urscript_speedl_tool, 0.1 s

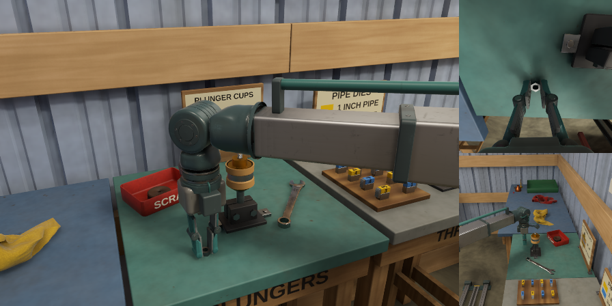R -53 393 518, 0 100 0, 90 0 44, 16. Camera 401, -1 38 92, 100 2 0

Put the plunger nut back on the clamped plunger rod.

speedl(in_tool([0.000, 0.000, -0.140, 0.00, 0.00, 0.00]), a=5)
rq_move(255)
